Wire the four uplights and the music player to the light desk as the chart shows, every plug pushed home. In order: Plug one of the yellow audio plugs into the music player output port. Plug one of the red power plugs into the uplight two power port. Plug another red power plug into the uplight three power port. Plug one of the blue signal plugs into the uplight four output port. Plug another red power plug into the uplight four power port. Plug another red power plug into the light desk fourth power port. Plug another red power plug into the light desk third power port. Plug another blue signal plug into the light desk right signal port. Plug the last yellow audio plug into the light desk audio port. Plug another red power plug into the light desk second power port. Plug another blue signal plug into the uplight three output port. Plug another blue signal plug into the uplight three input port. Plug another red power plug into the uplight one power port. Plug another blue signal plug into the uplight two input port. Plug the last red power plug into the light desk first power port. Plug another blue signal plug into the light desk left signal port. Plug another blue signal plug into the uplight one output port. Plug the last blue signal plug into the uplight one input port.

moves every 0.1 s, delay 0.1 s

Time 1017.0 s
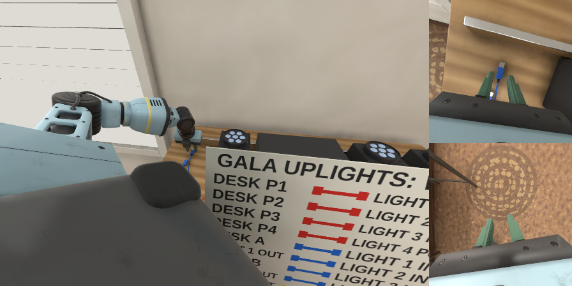C540 R644599147533594507520500402030e565572101 L475645403504597525599500486030e417560347 E552540

L500507500
L500502500
hold
hold
L500502500500500500470
hold
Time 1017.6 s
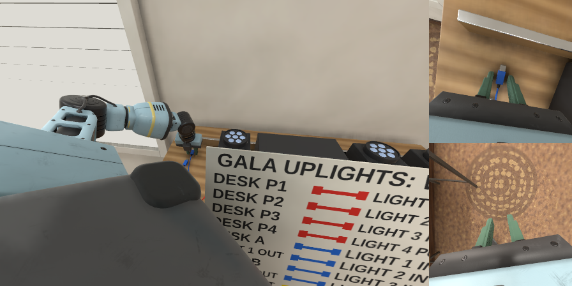C540 R644600147533594507520500402030e565572101 L475647404504597526599500486030e418560348 E552540

hold
hold
hold
hold
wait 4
L502489497
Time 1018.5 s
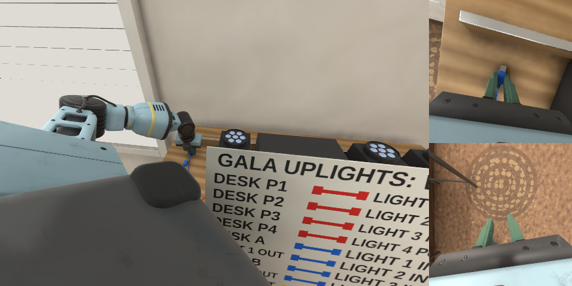C540 R644599147533594507520500402030e565572101 L475647404503597526599500486014e418560348 E552540

L503477493
L504468484
L509468473
L514472467
L519479463
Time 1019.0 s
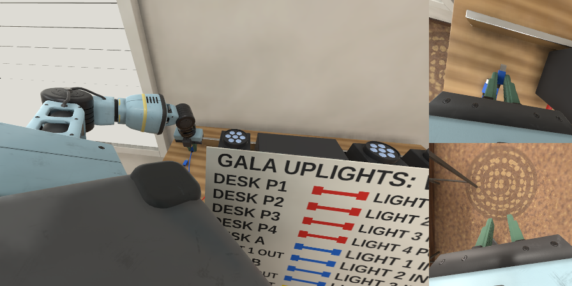C540 R644599147533594507520500402030e565572101 L479632393504597526599499486014e412554345 E552540

L525487461500501501500
L529494462
L533498464500501500500e517509509
L535500468
L539501476
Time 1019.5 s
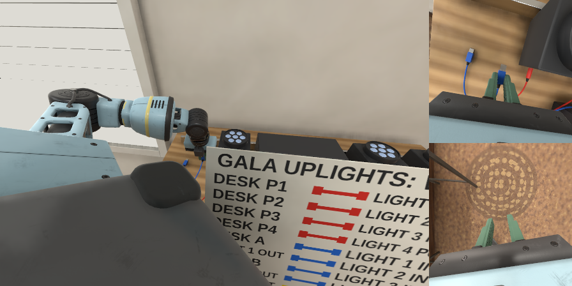C540 R644599147533594507520500402030e565572101 L495628373504596526599500485014e419557348 E552540

L541503484
L544502492
L542502498
L536503500500501500500
L529502500
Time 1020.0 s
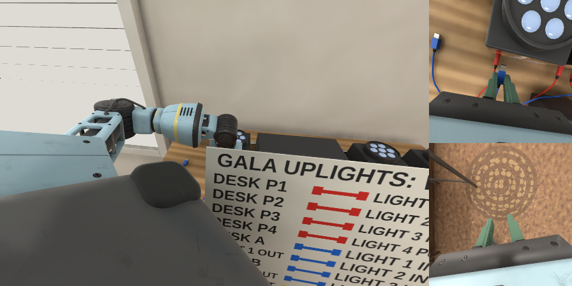C540 R644599147533594507520500402030e565572101 L515630369504597526599500485014e435565353 E552540

L516501500
L505500500
L500500500
hold
hold
hold
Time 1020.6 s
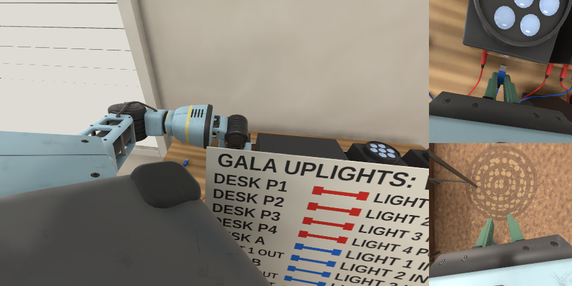C540 R644599147533594507520500402030e565572101 L521630369504597526599500484014e442568354 E552540

hold
L508504500
L517509501
L522512501
L522513501
L516514502
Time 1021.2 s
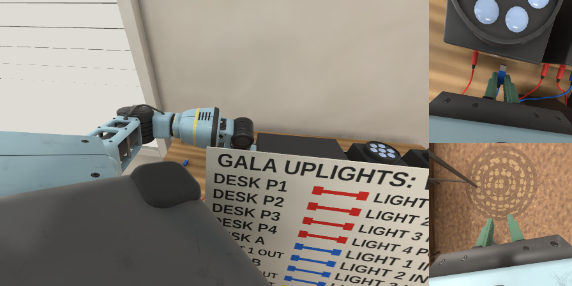C540 R644599147533594507520500402030e564572101 L528634369504597526599500484014e451572354 E552540

L510514503
L505509504
L502503505
L501500506
L501500506
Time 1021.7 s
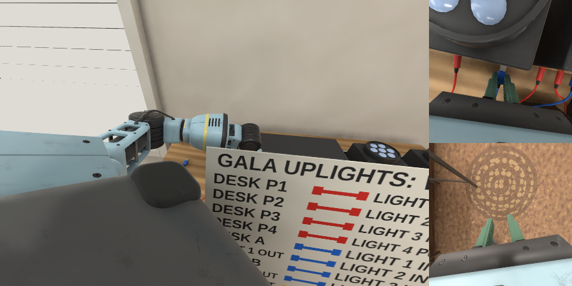C540 R644599147533594507520500402030e565572101 L532639371504597526599500484014e454574353 E552540

hold
hold
hold
L501500505
L501500509
L502500511
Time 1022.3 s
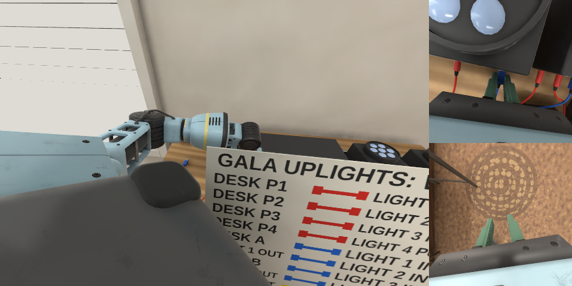C540 R644599147533594507520500402030e565572101 L532639373504597526599500484014e454574353 E552540

L502500511
L502500510
hold
L501500507501500499500
hold
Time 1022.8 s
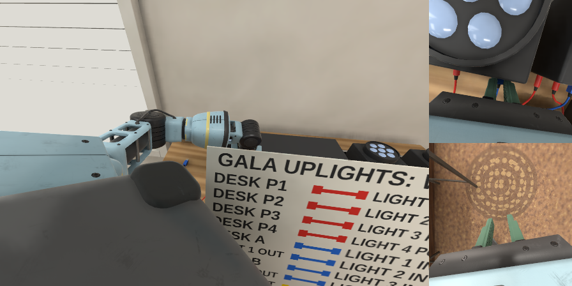C540 R644599147533594507520500402030e565572101 L533639375504597525599501484014e455574354 E552540

hold
L500501502
L500501498
hold
hold
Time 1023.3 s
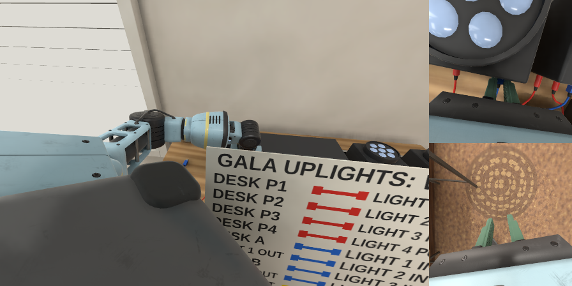C540 R644599147533594507520500402030e565572101 L533639374504597525599500484014e454574353 E552540

L499500498
hold
L500500498500500500514
L500500499500500500512
L500500501
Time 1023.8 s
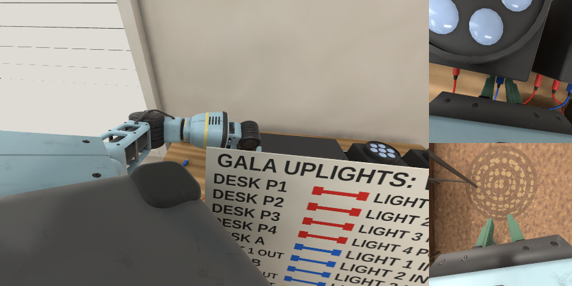C540 R644599147533594507520500402030e565572101 L533639374505596526599500484027e454574353 E552540

L500500502
L500498500
L496487496e495491502
L489477493
L473477493501500500500
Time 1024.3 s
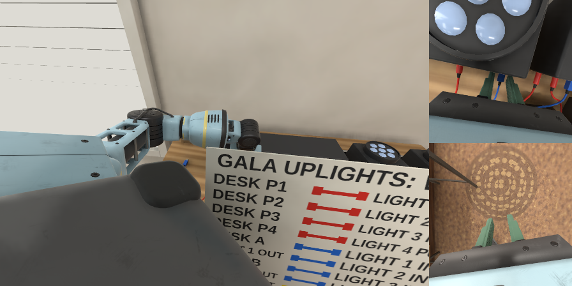C540 R644600147533594507520500402030e565572101 L531634373505596526599500484026e452572354 E552540

L457484495501500500504
L449491502501501500500
L447498507501503500500
L447501510501504500500
L448502510501504500500
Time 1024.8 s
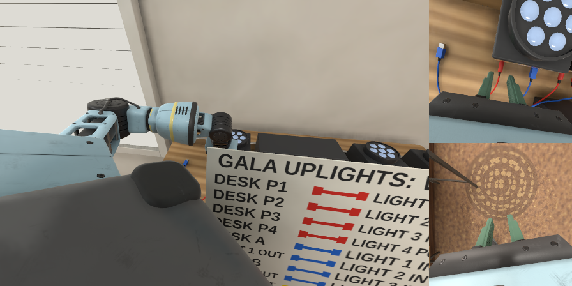C540 R644600147533594507520500402030e565572101 L505630374506596528598500480030e426562351 E552540

L447502511501504500500
L446502511501504500500
L448502511500504500500
L450502510500503500500
L457501509501503500500
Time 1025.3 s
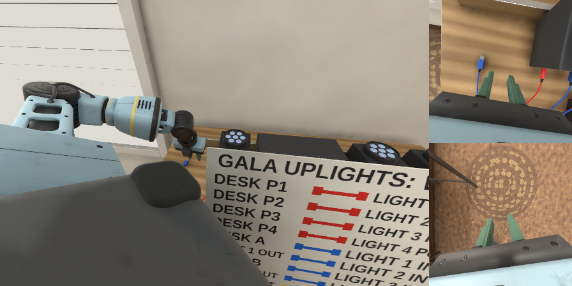C540 R644600147533594507520500402030e565572101 L476631380509595529596500473030e405547341 E552540

L469501506e484487486
L483501504
hold
hold
hold
hold
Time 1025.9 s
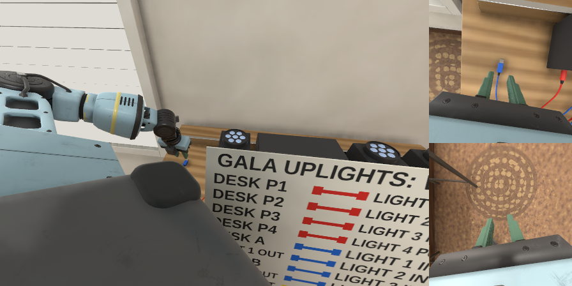C540 R644599147533594507520500402030e565572101 L468630382509595530596500472030e401543337 E552540

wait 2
L501512504
L503525508
L503533509
L503533508
L501526504
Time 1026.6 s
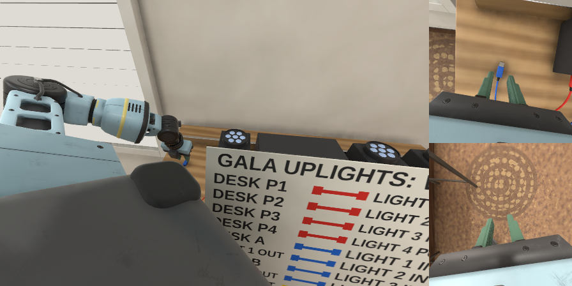C540 R644599147533594507520500402030e565572101 L469639384509595529596500472030e404547340 E552540

L500516501
L500507500
L500502500
L500502500500501500500
hold
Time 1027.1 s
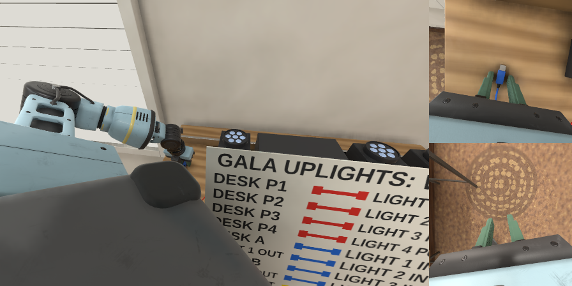C540 R644600147533594507520500402030e565572101 L469647386509595530596500472030e407550342 E552540

hold
L500502500500500500470
hold
hold
hold
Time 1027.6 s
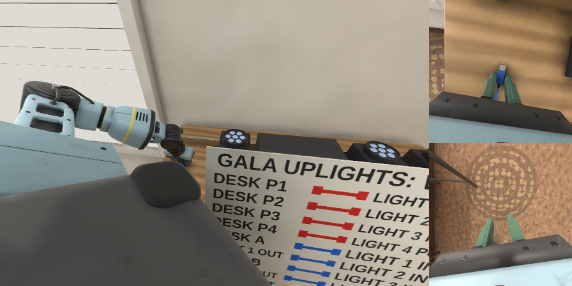C540 R644600147533594507520500402030e565572101 L469647385509595530596500471014e407550342 E552540

hold
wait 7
L501489498
L505477494500499500500
L516471486500498500500
L526474478500496500500
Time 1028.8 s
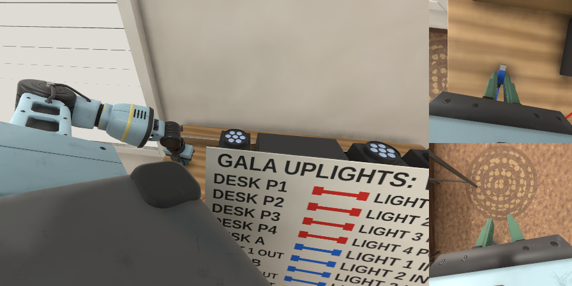C540 R644599147533594507520500402030e565572101 L470642384509595530596500472014e406548341 E552540

L534477476500495500500
L538482477500495500500
L541488482500496500500
L543492488500497500500
L544496493500497500500
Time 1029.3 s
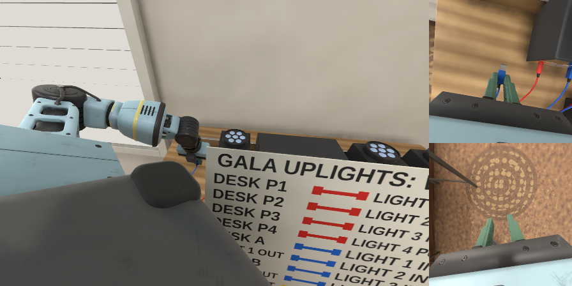C540 R644599147533594507520500402030e565572101 L488631373507595531598500479014e412553345 E552540

L543499496500497500500e538520515
L538500497
L529499498501499500500
L516500498
hold
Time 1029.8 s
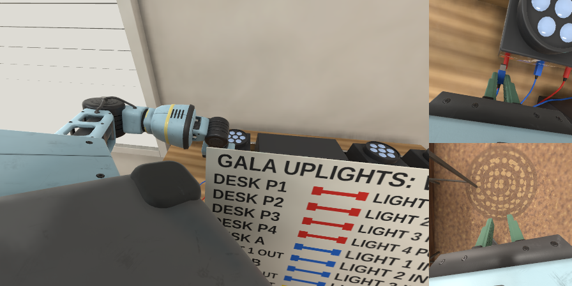C540 R644600147533594507520500402030e565572101 L510630370505595531599500483014e431564352 E552540

hold
hold
L500501500
hold
hold
